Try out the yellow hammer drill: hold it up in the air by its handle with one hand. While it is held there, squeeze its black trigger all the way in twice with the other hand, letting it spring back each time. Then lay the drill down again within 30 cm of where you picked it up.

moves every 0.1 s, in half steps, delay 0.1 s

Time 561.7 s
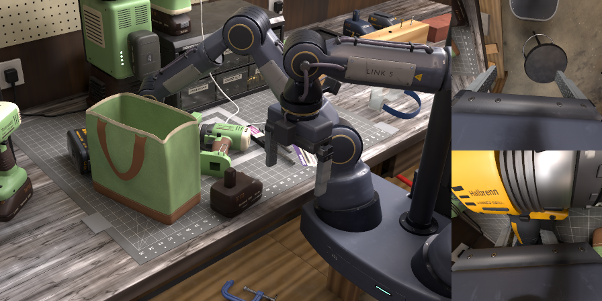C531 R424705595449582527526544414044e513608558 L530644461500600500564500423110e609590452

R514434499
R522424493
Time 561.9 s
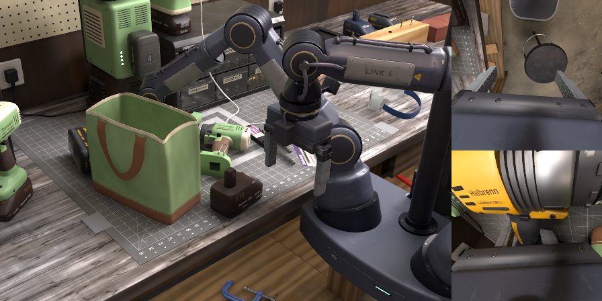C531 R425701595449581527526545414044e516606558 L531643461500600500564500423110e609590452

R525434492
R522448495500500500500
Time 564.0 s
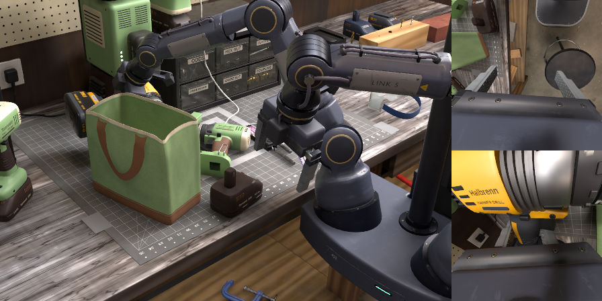C531 R424674598449582527526545414044e525600560 L523642468486595527558530424110e610591447

R484378497499498502500 L473490529530506520460
R489376485 L473488529530506520460
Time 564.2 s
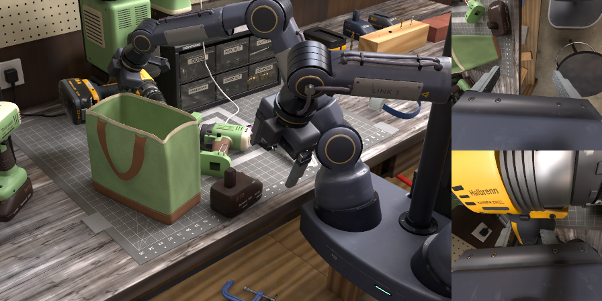C531 R421664598449582526526544414044e525600560 L520641472480591538554542427084e610591445

R499378467502496501500 L473486532532506522460
R512388452500496500500 L474488528532504522460
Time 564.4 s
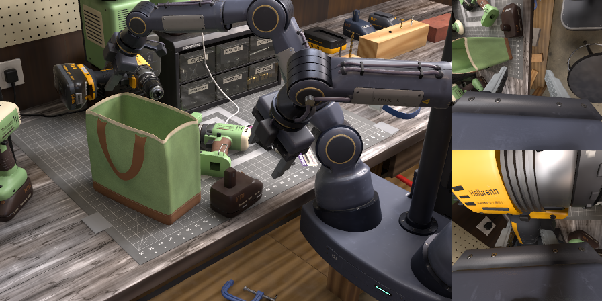C531 R420651596449582526528544415044e526599559 L515640476474583550548556432048e610592443

R527398434499496502500 L472488526532504522460
R539410423499496502500 L472486526530504520466
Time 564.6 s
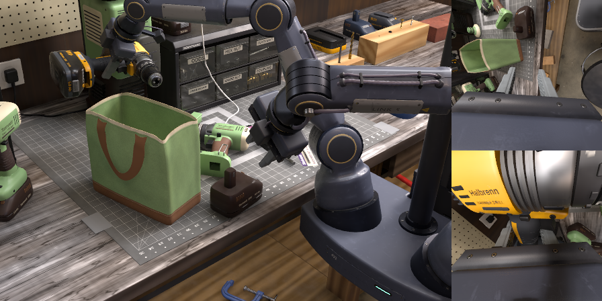C531 R421644591449582526529544415044e529597559 L513639478470577557544564437027e610592441

R548428415499496502500 L473486529530504520500
R554440412498494499500 L474486531530504520500
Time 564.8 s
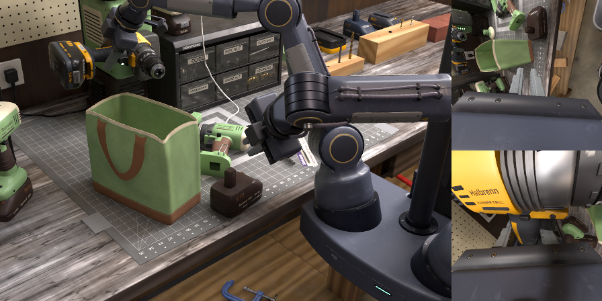C531 R426635582448582525530545416044e535595558 L509637481465566567537575445000e608593439

R559454406498494499500 L473486529530504523500
R563462404497494500500 L473484529530502523500
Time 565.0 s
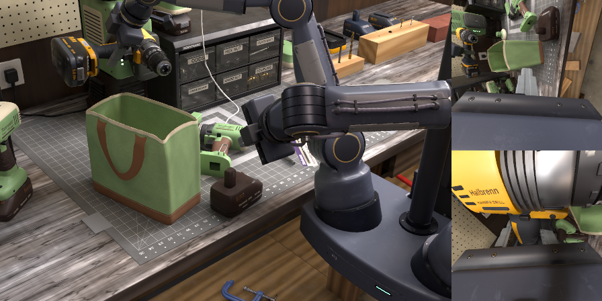C531 R430632575448582524531545416044e541593559 L506636484462558572532581451000e607595437

R566472404497494500500 L474484528529502522500
R570476405498494499500 L474484531529502522500
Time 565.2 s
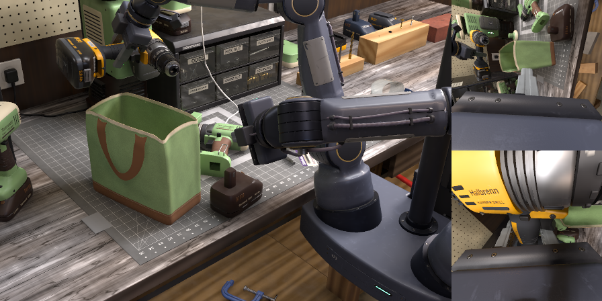C531 R437629563447581523532545417044e546592562 L502635488458545579523589461000e605596434

R572482406498494499500 L474484531530502523500
R570486408498494499500 L475484529530502523500
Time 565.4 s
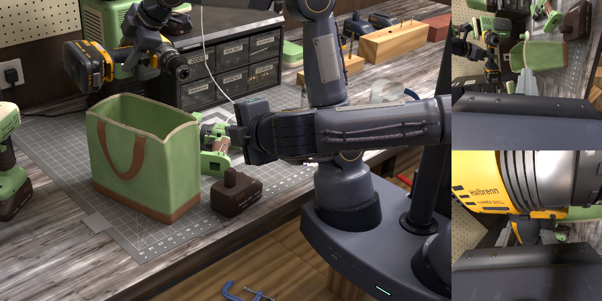C531 R443629556447581523533545417044e550592564 L500634490456536582517593468000e602598432

R567490412498494499500 L475484529529502522500
R564492415500494497500 L477484530529500522500
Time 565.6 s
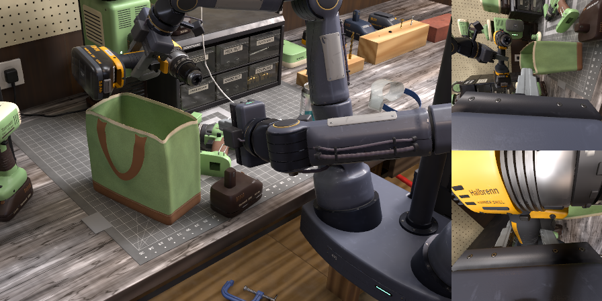C531 R449629547446581522534545417044e553592566 L497632493455523586509597478000e599601429

R559492424500494497500 L477484533529500522500
R555490432498494499500 L477484536527500520500
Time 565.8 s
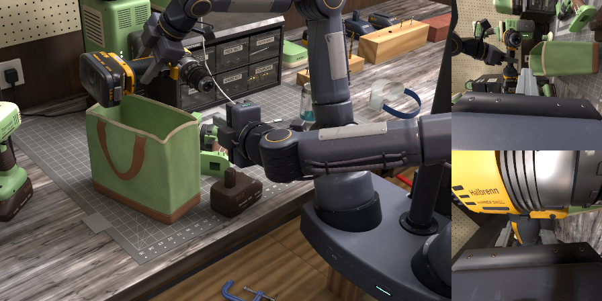C531 R456629537446581521536545418044e554592567 L493630497453508588500600491000e595604426

R549490442498494499500 L472484542523500517500e449534496
R543488450 L471486549517500514500
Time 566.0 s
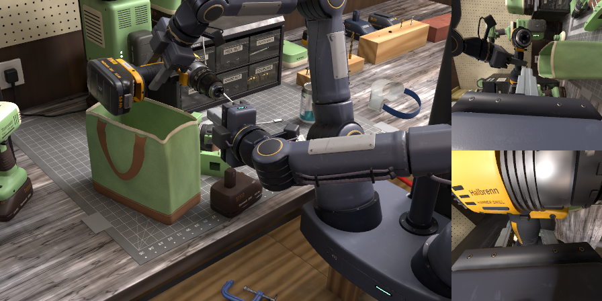C531 R460629533445581520537545419044e555592568 L491629500453500588495600497000e590608425

R538490459 L474490549511500509500
R528490466498496499500 L480492538
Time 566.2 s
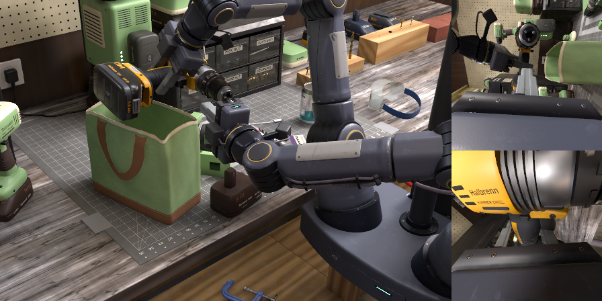C531 R464629527445581519538545419044e554592568 L487628507454493588490599503000e585611426

R520490480 L490494521
L499496510
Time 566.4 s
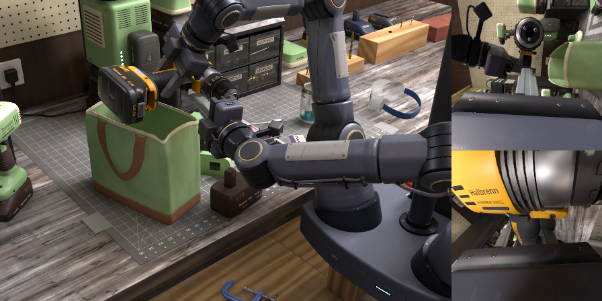C531 R465629526445581519539545419044e554592568 L485628509453492588490599504000e583611428

hold
hold
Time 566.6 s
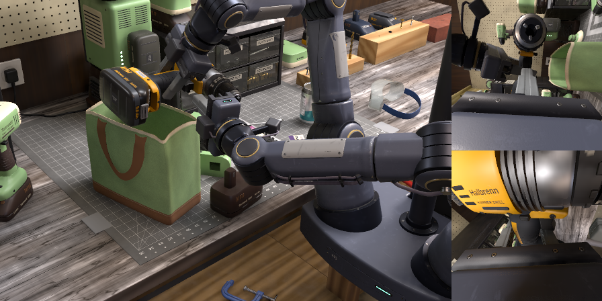C531 R466629525445582518539545419044e554592568 L485628509453492588490599504000e583612428

R507488498
hold
L507496498
R508488496 L510496498
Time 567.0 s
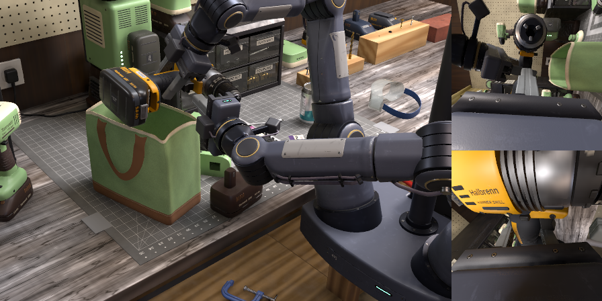C531 R466629525445581519539545419044e554592568 L485628509453492588490599504000e583611428

hold
hold
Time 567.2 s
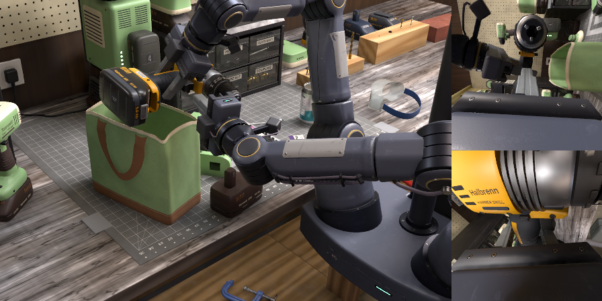C531 R466629525445581518539545419044e554592568 L486627509453492588490599504000e583611428

hold
L497498516
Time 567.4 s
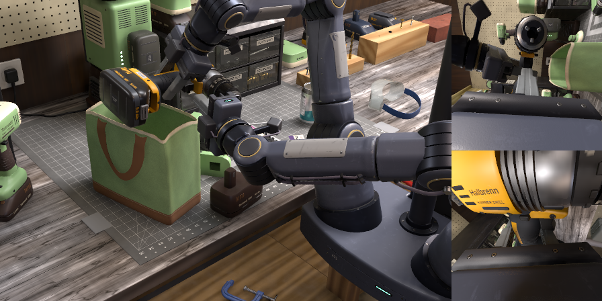C531 R466630525445581518539545420044e554592568 L486627509453492588490599504000e583611428

L491498532500500503500
R507488501 L485498542
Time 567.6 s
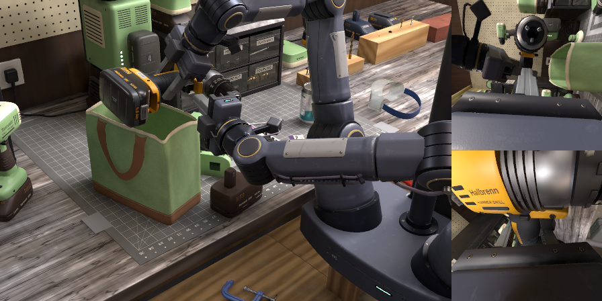C531 R466629525445581519539545420044e554592568 L484627512453492588490599504000e581612429

L484496541
L483494535
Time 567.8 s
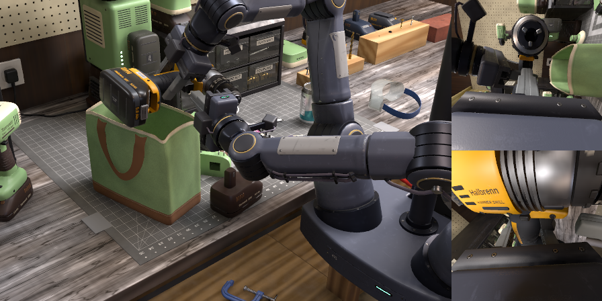C531 R466630525445581518539545419044e554592568 L483628515453492588489599504000e578613431

L487494531
L489496522
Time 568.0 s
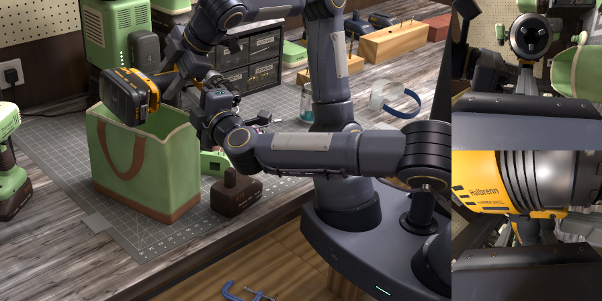C531 R466630525445581519539545419044e554592568 L481627519454492588489599504000e576614434

L492496519
L497496513
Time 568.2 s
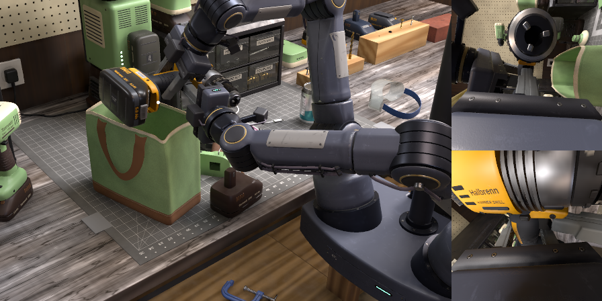C531 R465630526445581519539545420044e554592568 L479627521453492588489599504000e575614435

hold
hold
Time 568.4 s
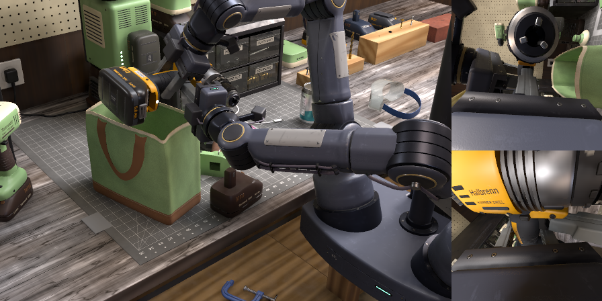C531 R465630526445581519539545420044e554592568 L479627521453492588489599504000e575614435

hold
L507498501
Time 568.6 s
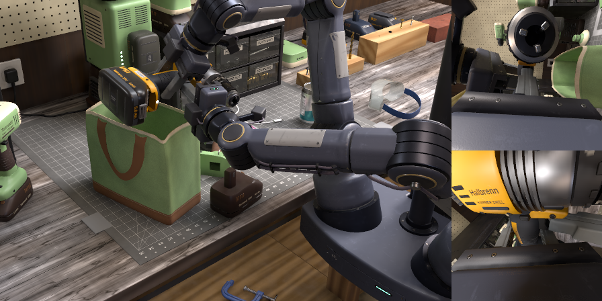C531 R465630526445581519539545420044e554592568 L479627521453492588489599504000e575614435

L511498496
L512498492
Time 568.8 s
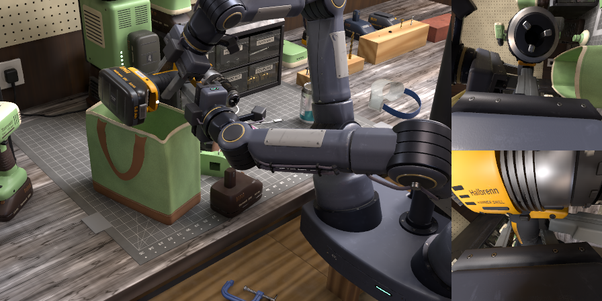C531 R465630526445581519539545420044e554592568 L480627520453492588489599504000e576614434

L512498492
L512498492
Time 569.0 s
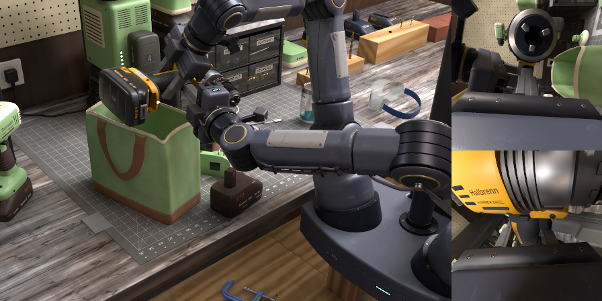C531 R465630526445581519539545420044e554592568 L480627519453492588489599504000e577614433

L512498492
L515498489
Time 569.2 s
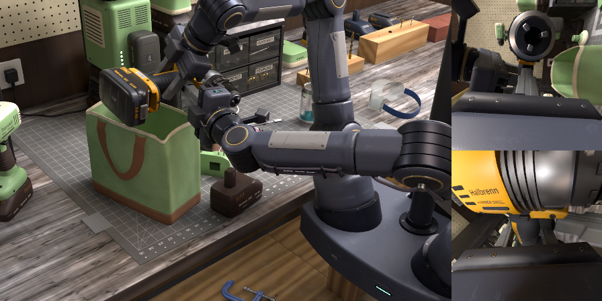C531 R466630525445581519539545420044e554592568 L481627519453492588489599504000e577614433

L516500485
L513500488
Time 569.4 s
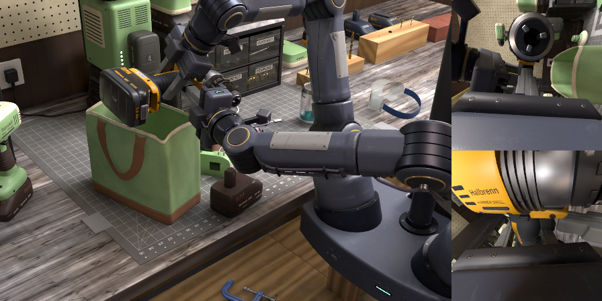C531 R466630525445581518539545419044e554592568 L482627518453492588489599504000e578613431

hold
L500496506
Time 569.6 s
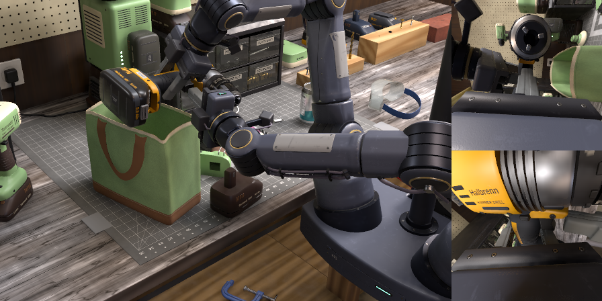C531 R466630525445581518539545420044e554592568 L483627516453492588489599504000e579613431

L496496515
L490496521
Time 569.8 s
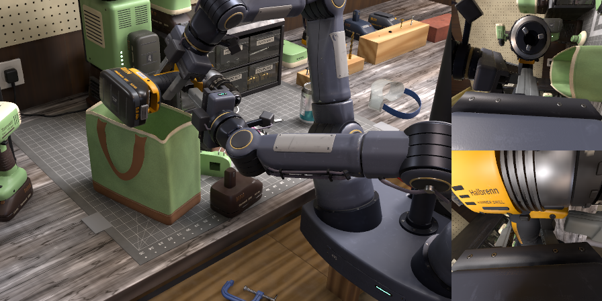C531 R466630525445581518539545420044e554592568 L482627517453492588489599504000e578613432

L489496519
L490496518
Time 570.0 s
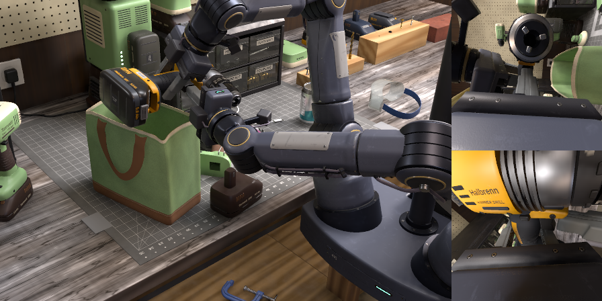C531 R466630525445581519539545419044e554592568 L481627519454492588489599504000e576614433

L491494516
L495494512
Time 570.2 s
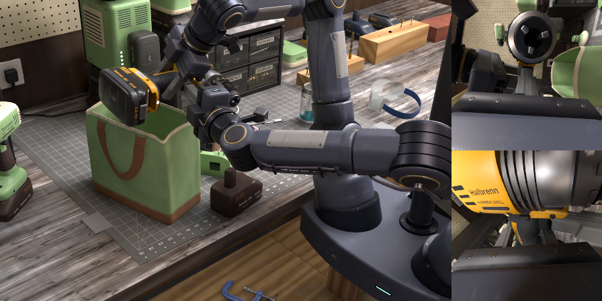C531 R465630526445581519539545420044e554592568 L479627521454492588489599504000e575614434

hold
hold
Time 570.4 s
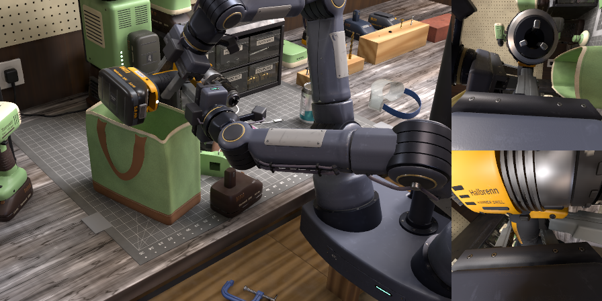C531 R465629526445581519539545420044e554592568 L479627521454492588489599503000e575614435

L500496506
hold
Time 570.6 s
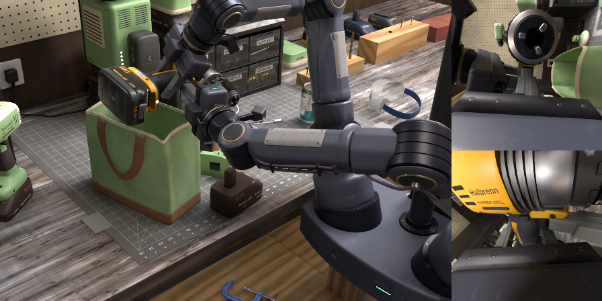C531 R465629526445581519539545420044e554592568 L479627521454492588489599503000e575614435

hold
hold
